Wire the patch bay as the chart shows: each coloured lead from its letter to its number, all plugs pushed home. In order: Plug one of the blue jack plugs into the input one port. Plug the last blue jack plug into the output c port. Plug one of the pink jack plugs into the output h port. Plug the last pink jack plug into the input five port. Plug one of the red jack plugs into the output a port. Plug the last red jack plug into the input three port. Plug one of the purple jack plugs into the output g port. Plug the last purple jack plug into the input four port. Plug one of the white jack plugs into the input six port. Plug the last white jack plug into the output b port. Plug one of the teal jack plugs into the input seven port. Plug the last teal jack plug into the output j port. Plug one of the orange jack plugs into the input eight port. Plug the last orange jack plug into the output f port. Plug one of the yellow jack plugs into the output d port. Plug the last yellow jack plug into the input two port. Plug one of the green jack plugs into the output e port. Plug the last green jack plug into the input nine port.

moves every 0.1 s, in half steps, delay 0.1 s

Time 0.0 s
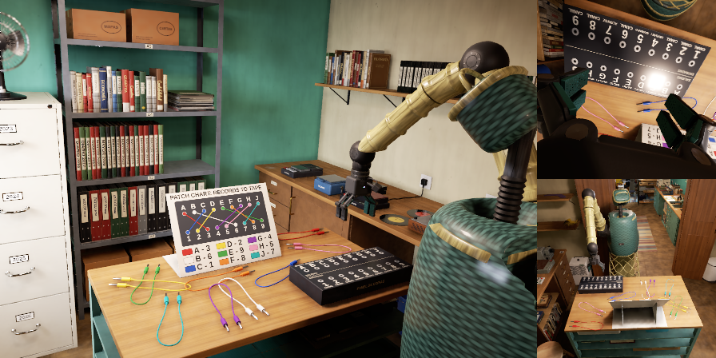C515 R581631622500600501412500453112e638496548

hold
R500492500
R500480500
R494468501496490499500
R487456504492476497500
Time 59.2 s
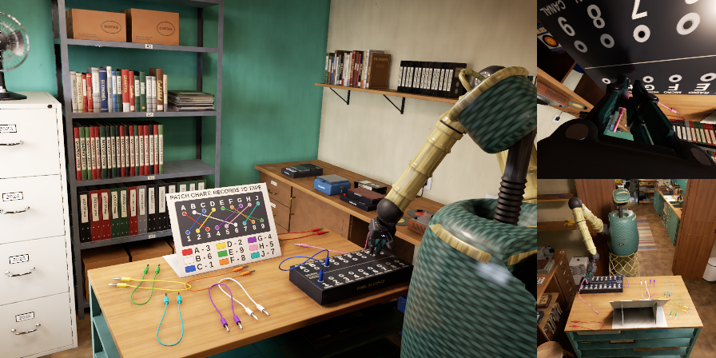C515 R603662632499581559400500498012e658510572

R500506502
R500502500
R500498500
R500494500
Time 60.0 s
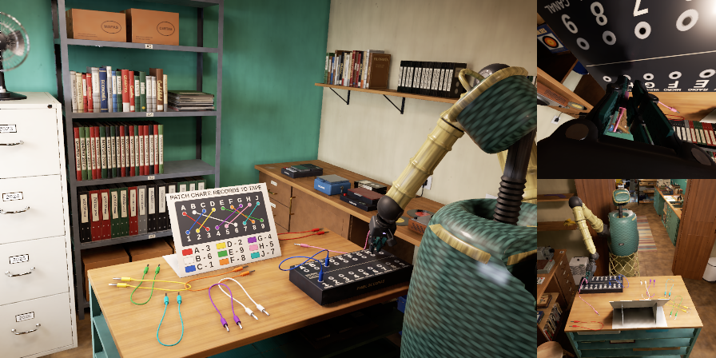C515 R604660632499582558400500498012e659509570

hold
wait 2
R502500500
R504502503
R506504503
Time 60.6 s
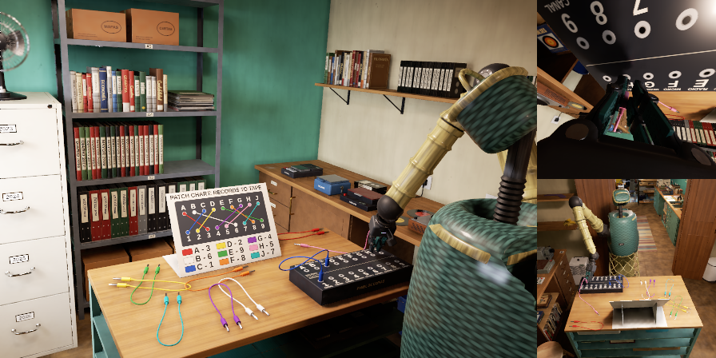C515 R604660632499582558400500498012e659509570

R506504503
R504504503
R500504502
R500506500
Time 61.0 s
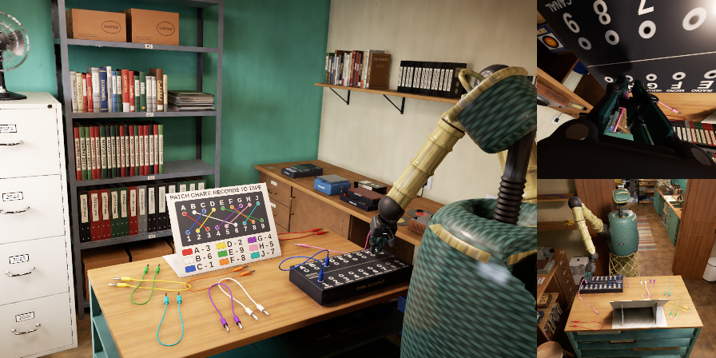C515 R605661633499582558400500498012e660510571

R500506500
R500506498
R500506498
R500506498
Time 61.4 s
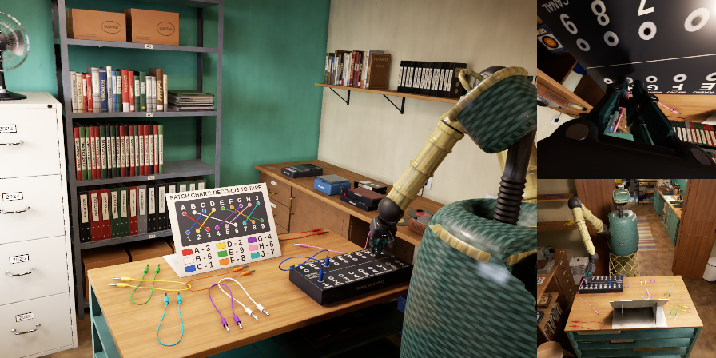C515 R605662633499581558400500498012e660511573

hold
hold
hold
R500500498498500500500
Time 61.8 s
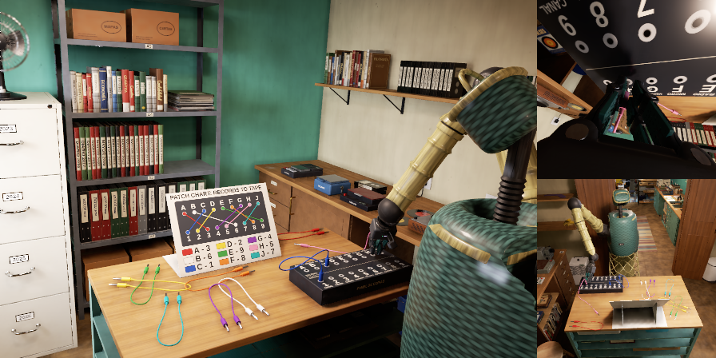C515 R605663633499582558400500498012e660511573

R500502498488500500500e478488484
R500504498478500499500
R500504498472500498500e482490485
R498504498470500499500e529508511
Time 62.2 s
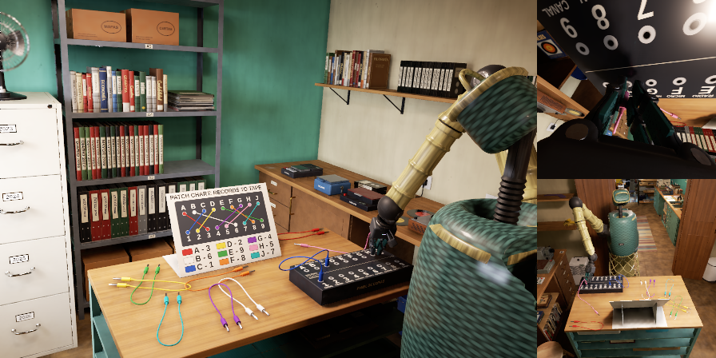C515 R605663633500587549400501498012e656509570

R500506500467500501500
R500508500463500502500e588542546
R498510498465500501500
R498510498469500501500
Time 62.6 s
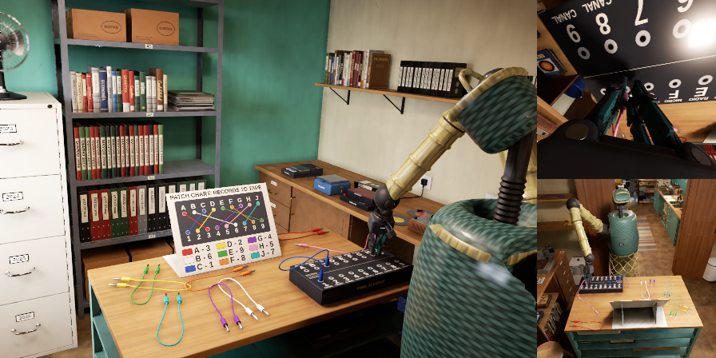C515 R605664634500596527400501499012e670515577

R498514498479500503500
R498520498490498502500
R499524496
R499522496
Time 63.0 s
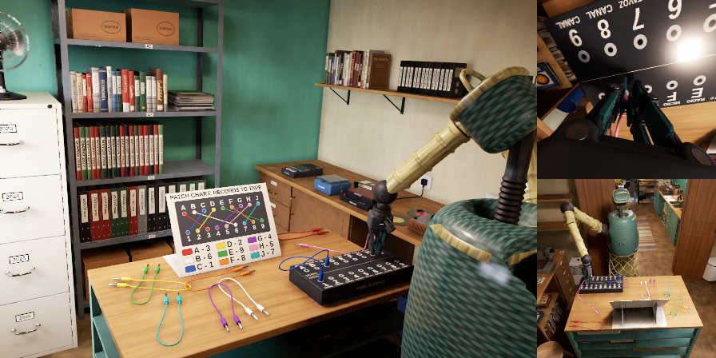C515 R605665634500598518400500498012e676520581

R498522498496500499500
R498524498
hold
R498518498
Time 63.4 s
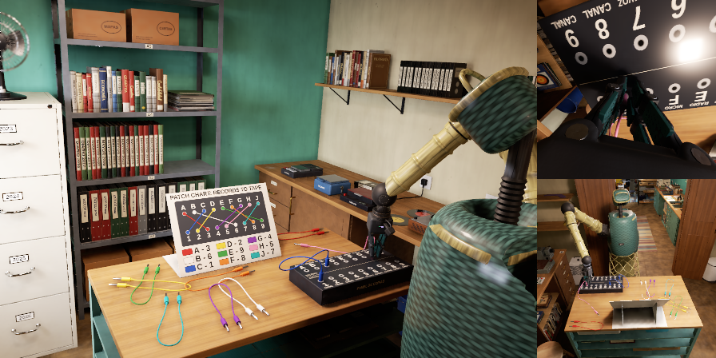C515 R605666634500598518400500499012e674520582

hold
hold
R498502502500500500500
hold
hold
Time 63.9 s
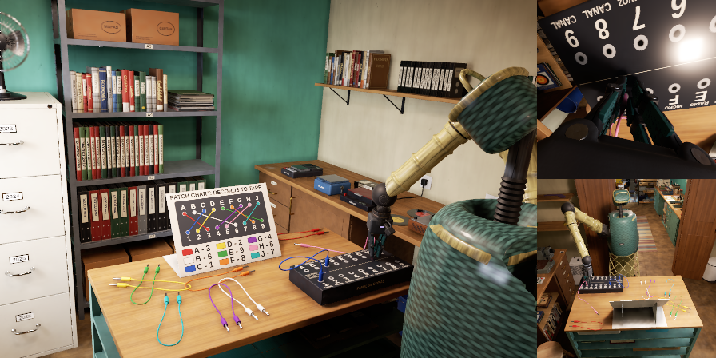C515 R605666634500598518400501499012e674520581

hold
R500500500500500500500
hold
hold
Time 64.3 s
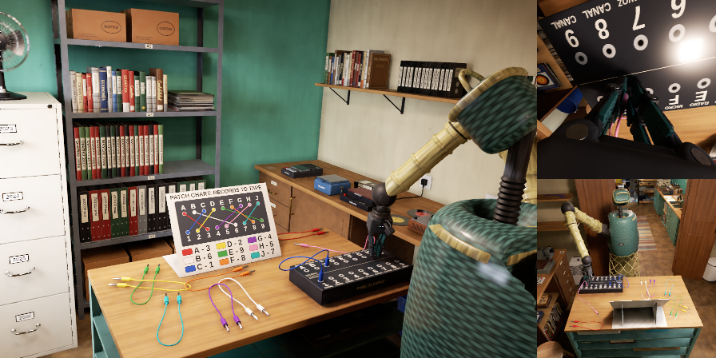C515 R605666634500598518400500499012e675520581

hold
R498500500500500500511
hold
hold
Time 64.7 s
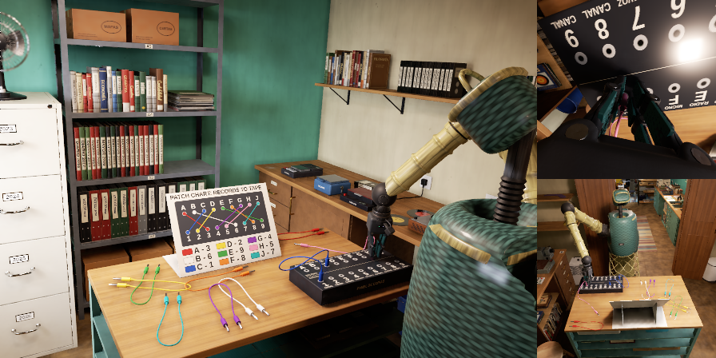C515 R605666634500598518400500499024e675520582

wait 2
R501498496498500500500
R499494492496498499500
R496472489496500501500
R494442489496504501500
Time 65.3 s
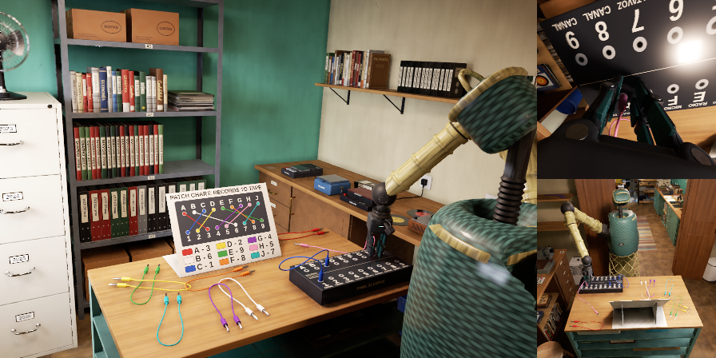C515 R605665633500599516400500498023e677520581

R486414498494512501500e532480475
R472398510488520500500e527488482
R459410530480532501500e506506503
R446430548473542504507e482524525
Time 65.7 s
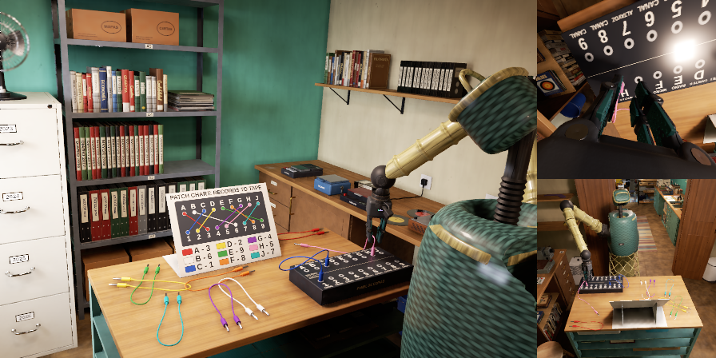C515 R600646634501600509401500510024e682517577

R439454555470550508500e469538540
R437470555470554511500e467544545
R439480553471554516500e473550546
R441486554473556518500e481552544
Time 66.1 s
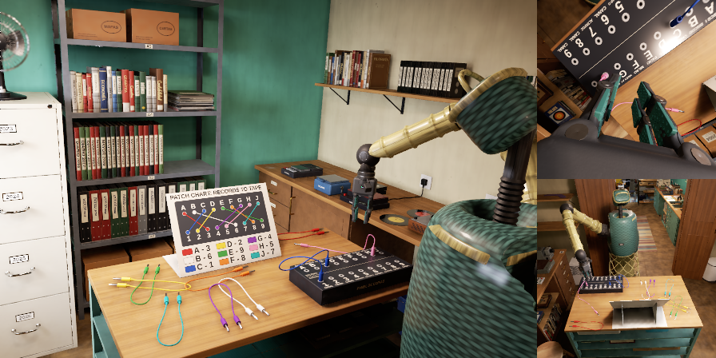C515 R588636645494599488412500547031e675526586

R443492554474558522500
R443496554476556525500
R444498550480556527500
R444500550483558530500
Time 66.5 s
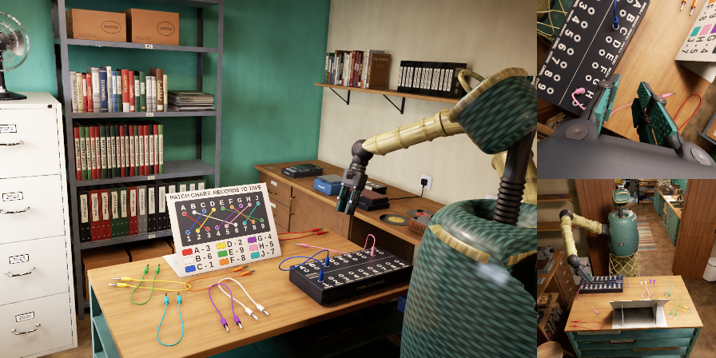C515 R575634657470592476439500579031e673536593

R446500550487558532500e527540522
R446502550489558533500e531538521
R447508552492560535500
R443516552496560536500
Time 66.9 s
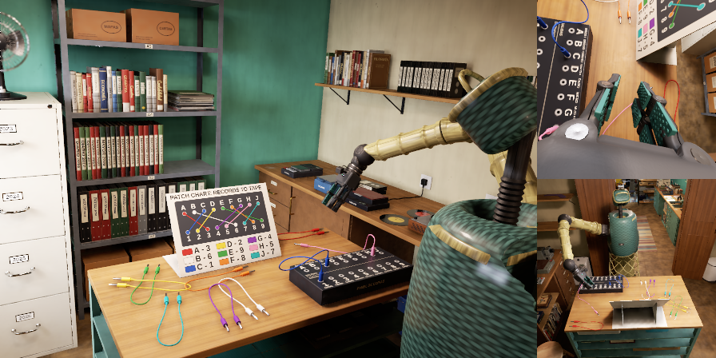C515 R563634668441580486478500597030e678543598

R444534550501556535500
R442556548503552531500
R451582541504542525500
R465604529503528517500
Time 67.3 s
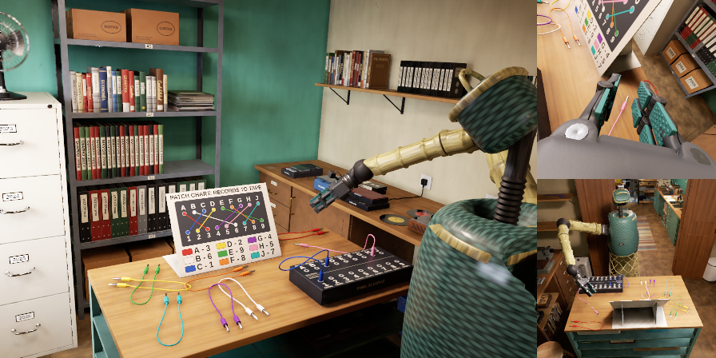C515 R550642678424563513517500599030e678555603

R479612519502518510500
R488608510503510507500
R493592503
R498574500
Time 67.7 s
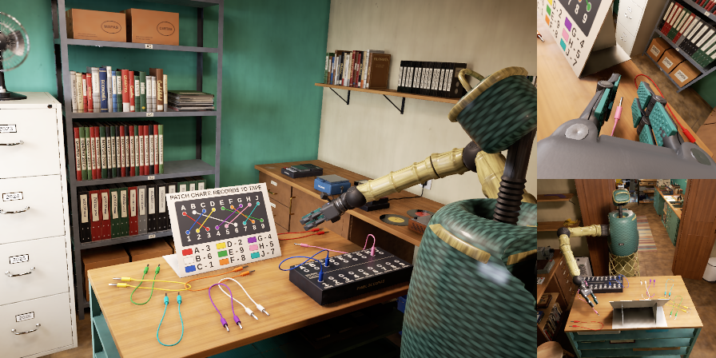C515 R546666682422558522528500596031e677574610

R498552498
R500534498
R500514500
R500506498
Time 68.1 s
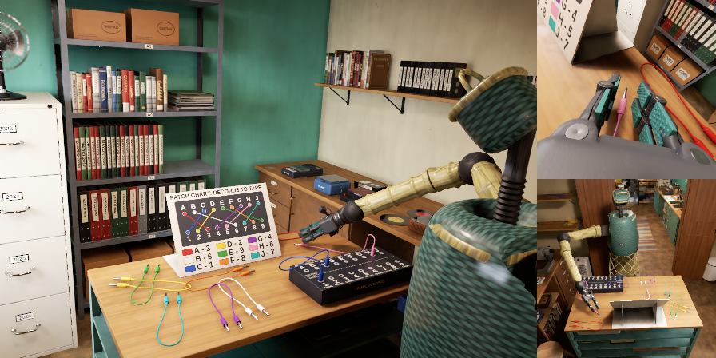C515 R546676682422558523528500596031e677580612

hold
hold
hold
R500502502500502500500
R502506502500504500500
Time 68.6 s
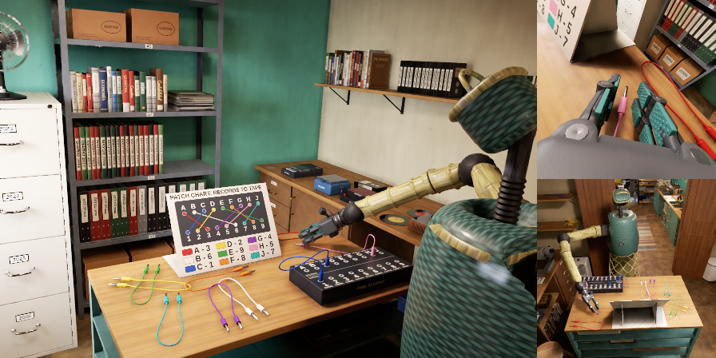C515 R546676682422558523528500596031e677581612

R502508502500504500500
R502510500
R500510500
R500510500
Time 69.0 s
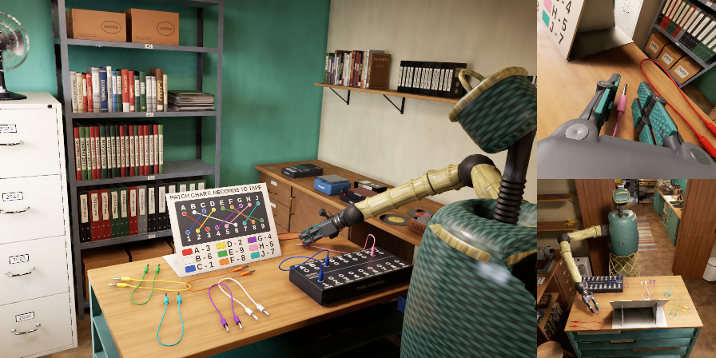C515 R546678683422558525530500595030e677582612

R500510500
R500512498
R498512498
R498510500
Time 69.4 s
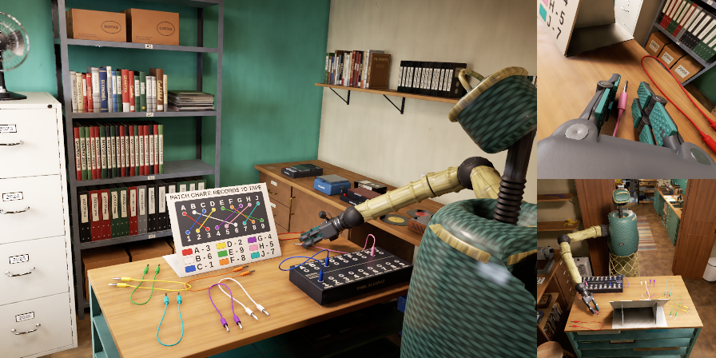C515 R546681683422558525531500595031e678584612

R498500500
hold
hold
hold
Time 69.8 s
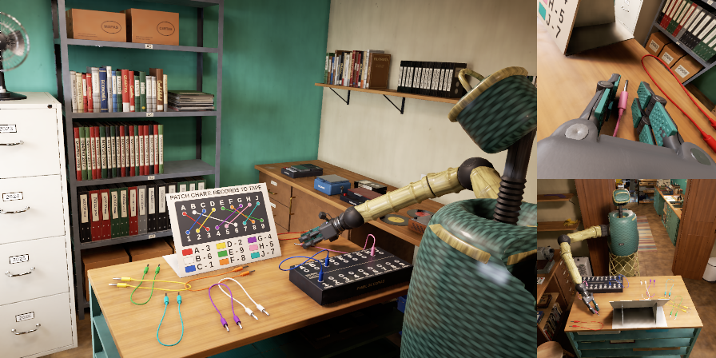C515 R546681683422558525531500595031e677584612

hold
hold
R498500498500500500469
hold
hold
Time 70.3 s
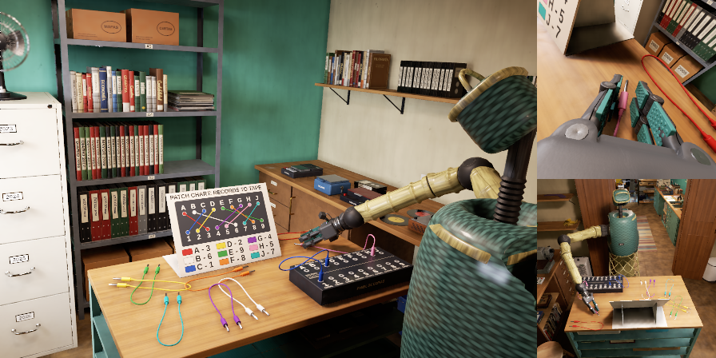C515 R546681683422558525531500595013e677584612

hold
hold
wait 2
Re506508501
Re512518502
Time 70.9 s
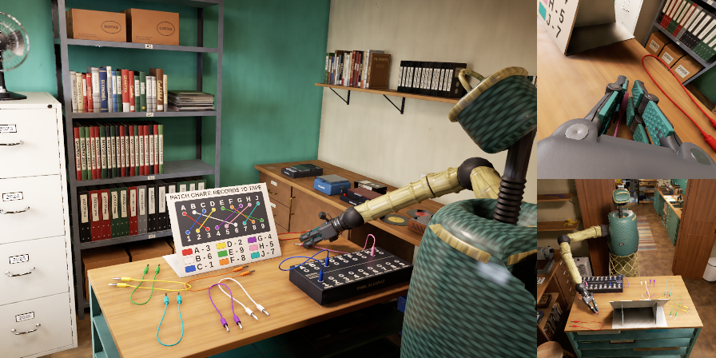C515 R546681683422558525531500595012e678585612

hold
Re512518502
Re512518502
R500500500e514518500
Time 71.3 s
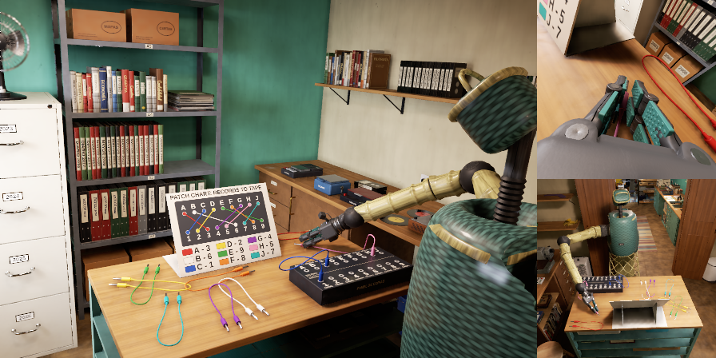C515 R546681683422558525531500595012e680588613

Re514520500
Re514520500
Re514520500
Re514522500
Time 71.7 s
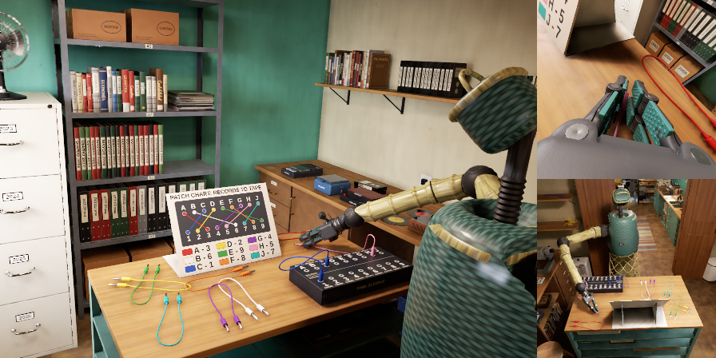C515 R546680683422557525531500595012e683592613

Re516528500
R498500498e518530499
Re514530500
Re518536499
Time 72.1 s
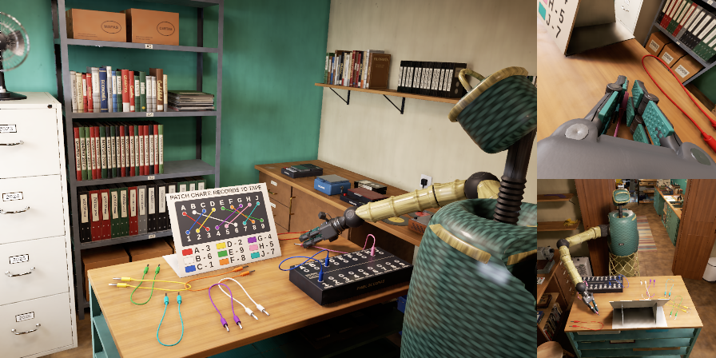C515 R546680683422557525531500595012e686598613

Re518540499
hold
R498500500
hold
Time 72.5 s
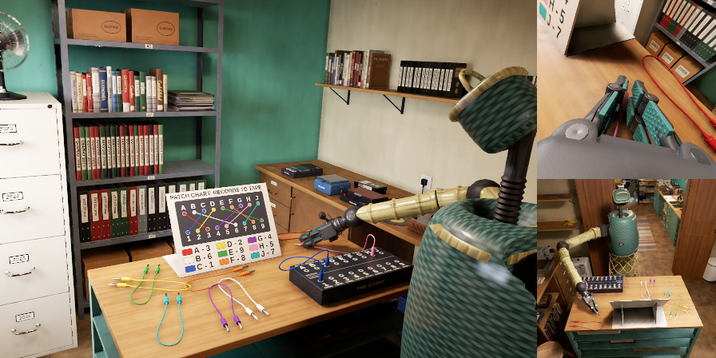C515 R546680683422557525531500595012e688603613

hold
hold
R498490500
R498476500
R500452498500500498500
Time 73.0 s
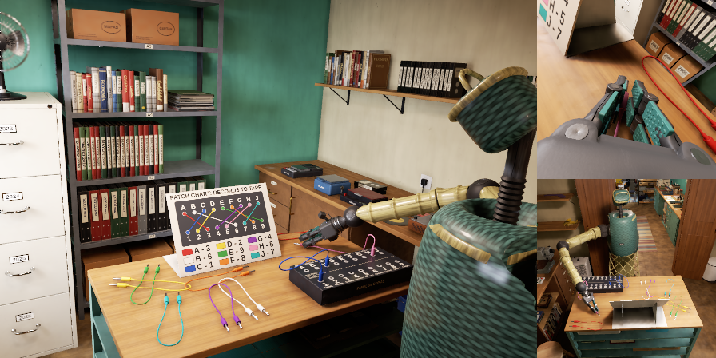C515 R546678683422557525531500595012e689601613

R500432498499500496500
R498410500497498491500e499436494
R498394498494496485500e493430493
R499386496494492477500e481420491
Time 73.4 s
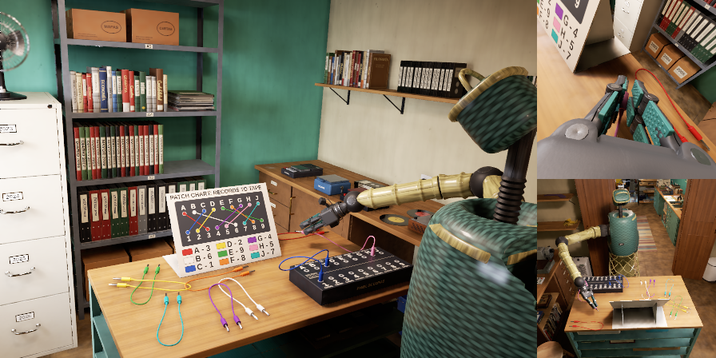C515 R546660683425562523530500596012e688587611

R499388496491490466500e463418490
R497396493488486458500
R498408488488482449500
R503426480490478446500
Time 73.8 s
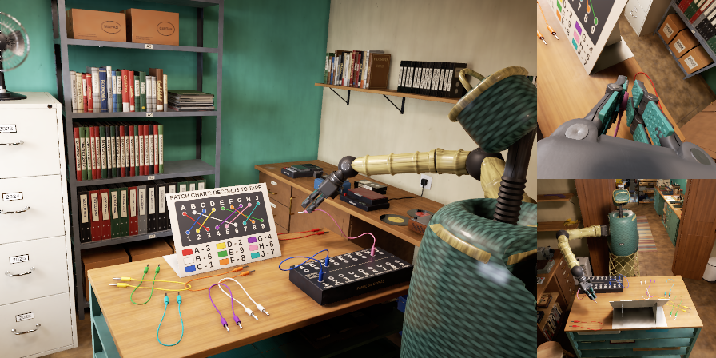C515 R546637681445583511519500598012e677570609

R506442473492474446500e405444487
R514456462496468449500e419456487
R520468450499462453500e440458484
R528478436502456460500e472460484
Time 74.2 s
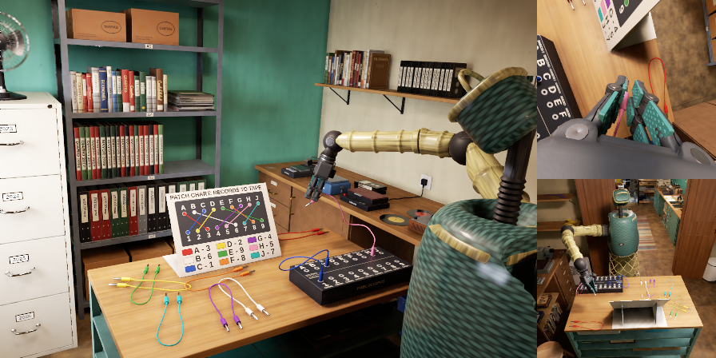C515 R550627673478598500496499600012e662559606

R534488422503452466500e499462484
R542496415504450474500e525466486
R546500410503450480500e543470484
R547504406502452484500e551472484
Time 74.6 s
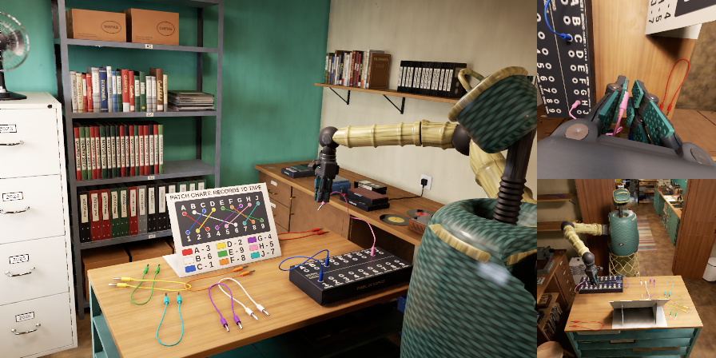C515 R558626655498600501460498592012e667551602

R548504402504454486500e553474484
R548506400506454485500e553472482
R548510398508458485500e547472481
R546516398513462484500e538470478
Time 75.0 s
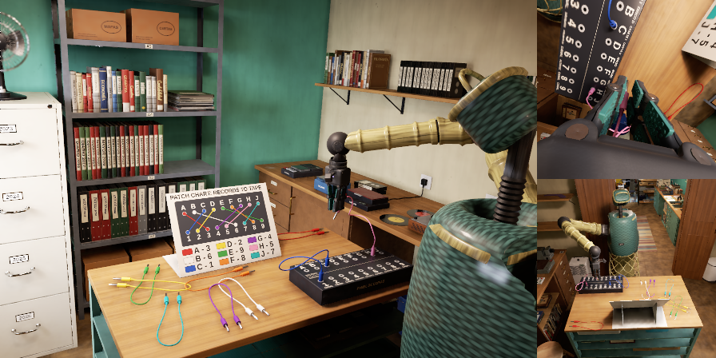C515 R569627634507599508432498573012e679544598

R546522400517464480500e524466475
R543530404522470477500e504462476
R541540407528476474500e481458477
R535556416530482474500e456462481
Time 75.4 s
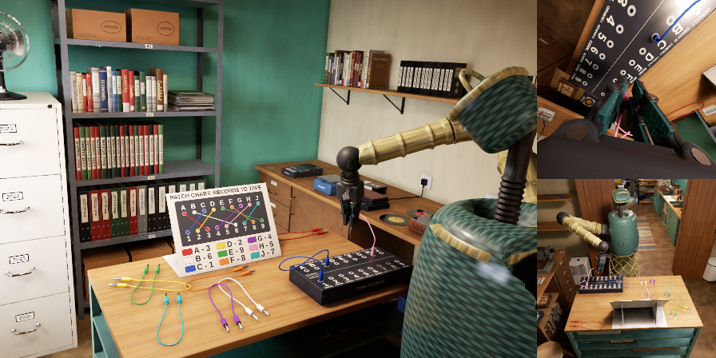C515 R579633613518594529417499556012e681536593

R531568430530486476500e435472488
R522572449525490482500e429488499
R513572466518494489500e432504508
R507564481511498494500e447516514
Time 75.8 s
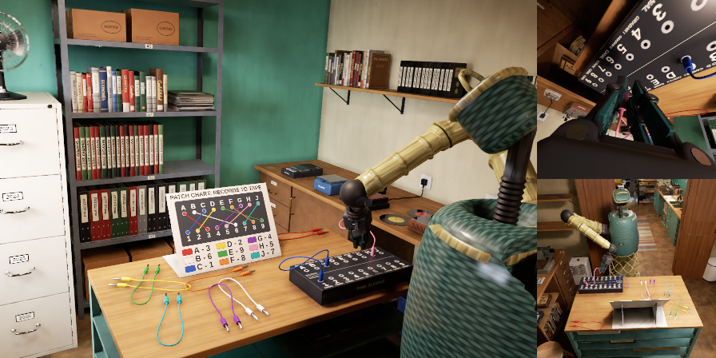C515 R584649601527583548413500549012e666533592

R504554488507498497500
R503536494
R500520498500500500500
R500508500
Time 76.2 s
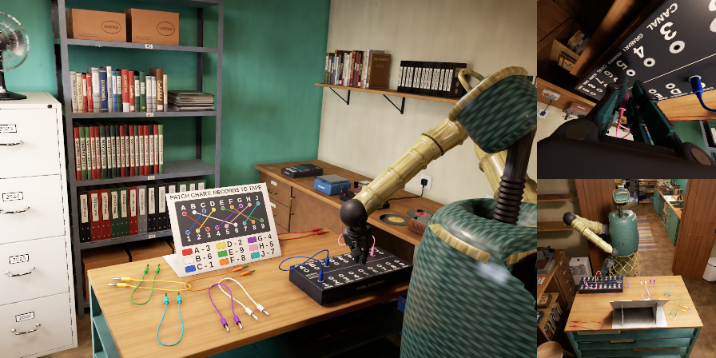C515 R584658600528582551412500548012e660536594

hold
hold
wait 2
R498502498
R496506497
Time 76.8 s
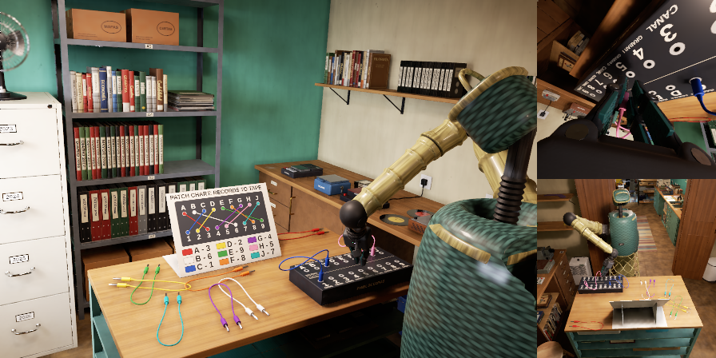C515 R584658600528582551412500548012e660536594

R496508497
R496510499
R496510497
R498510498
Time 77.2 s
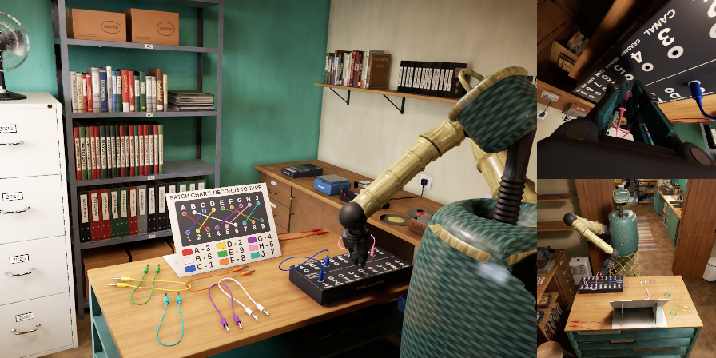C515 R584660600528582551412500548012e658537595

R498510498
R500510500e495512505
R500510500498500502500e509514509
R498510500489500506500
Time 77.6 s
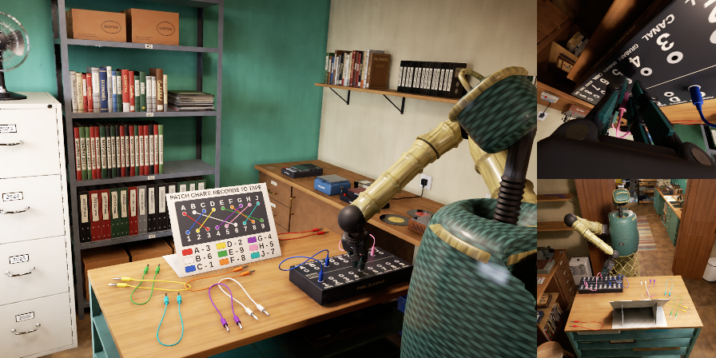C515 R584662600528582551412500548012e658539596

R500508500480500511500
R500506498473500516500
R498506498471500518500
R498506498469500519500
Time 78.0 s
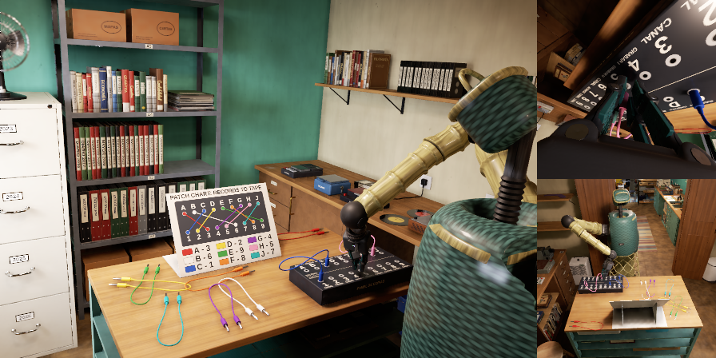C515 R584664600521590538412500548012e671543598

R498506500467500519500e583546515
R498510500469500517500
R498514498477498515500
R498520498487498508500
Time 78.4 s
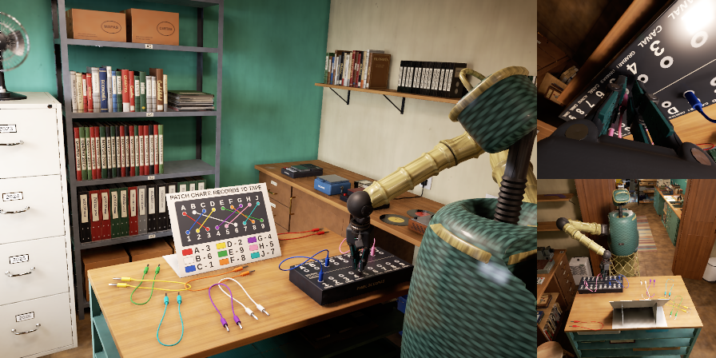C515 R584664600510598518413500549012e685550601

R496524497
R496528497
R498500500498500502500
hold
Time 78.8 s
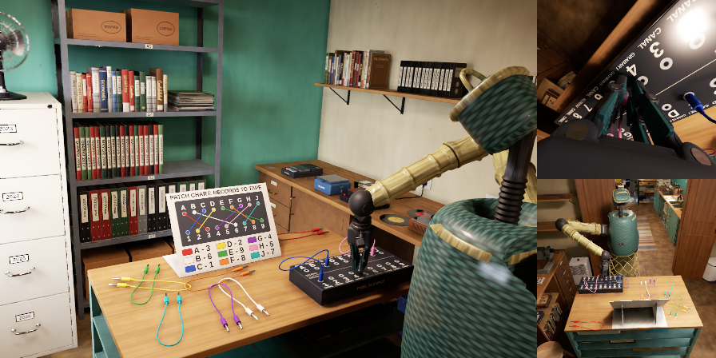C515 R584665600509598516412500548012e685551601

hold
R496492497
hold
hold
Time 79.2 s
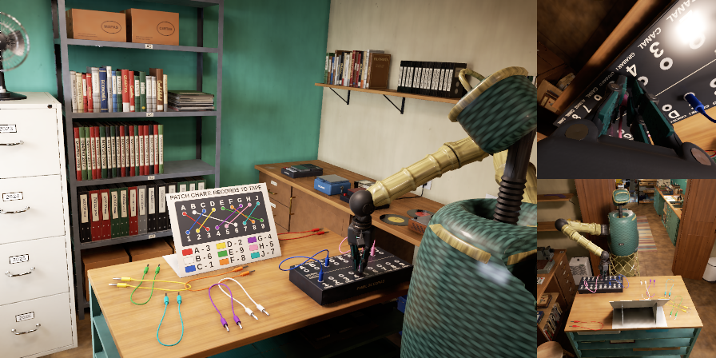C515 R584665601508599515413500549012e686551601

R497494495500498500500
R497498495498500502500
R497502495
R497508495
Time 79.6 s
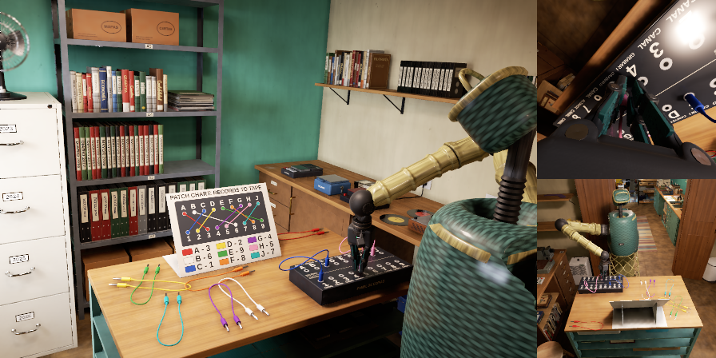C515 R584665600508599514413500549012e686551601

R497512495
R497518495498498500500
R496520497
R496522497
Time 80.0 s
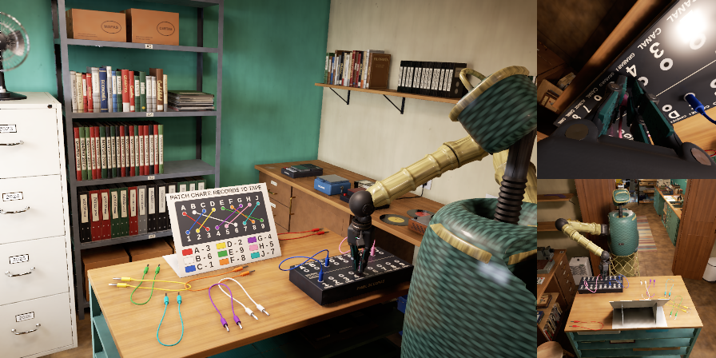C515 R584666600508598515412500548012e684551601

hold
hold
hold
R498500500500500500500
hold
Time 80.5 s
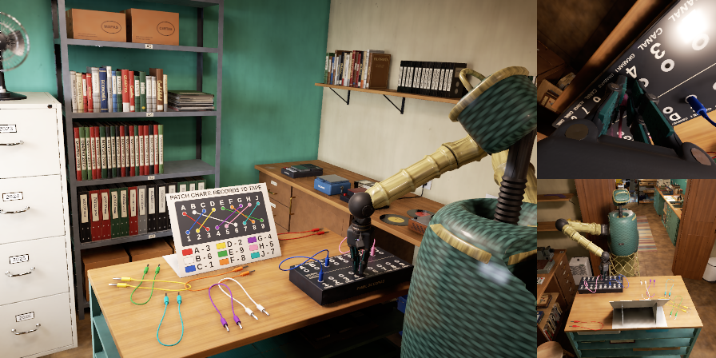C515 R584666600509598515413500548012e684551601

hold
hold
R500500500
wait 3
R498500500500500500511
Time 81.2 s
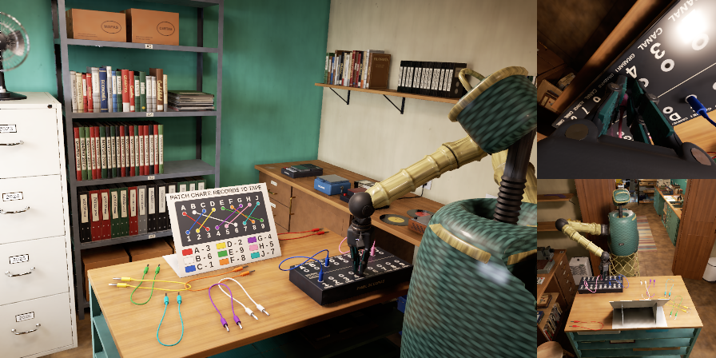C515 R584666600508599515412500548012e684551601

hold
hold
hold
R500498498
R499494496
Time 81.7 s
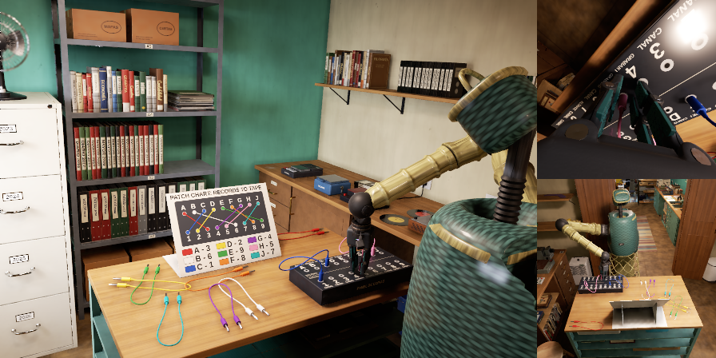C515 R584666600508599515413500548023e684551601

R497484493498498502500
R499458496495494503500
R508432503495488503500e543486482
R521414521493476503500e570488477
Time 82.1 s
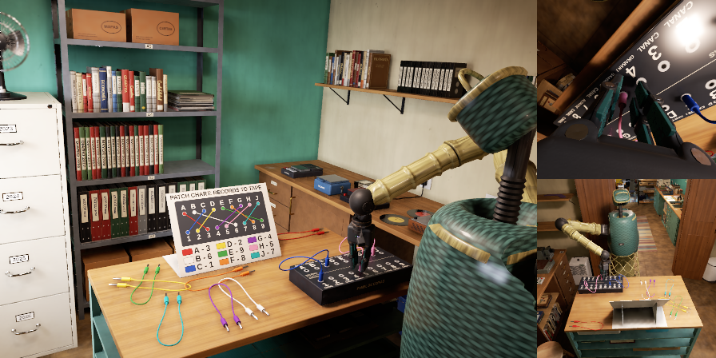C515 R584660600506599513411500545023e690548598

R535412538491466503500e587500475
R546418554489460504500e591518478
R551428565487456504507e588528481
R556440569488452502500e573528483
